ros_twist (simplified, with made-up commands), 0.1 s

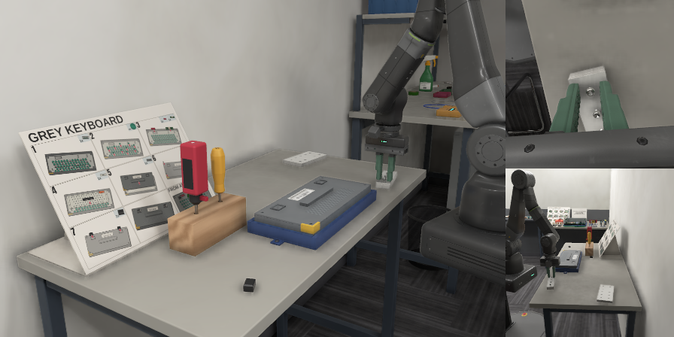R 384 -34 33, 0 0 -100, 96 27 1, 20. Base. Camera -374 1085 448, 74 -61 -28, -64 -77 -2

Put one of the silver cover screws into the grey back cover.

twist: {linear: {x: 0.003, y: 0.000, z: -0.004}, angular: {x: 0.00, y: 0.00, z: 0.00}}
gripper: {position: 0.007}
cmd_vel: {linear: {x: 0.000, y: 0.000}, angular: {z: 0.00}}
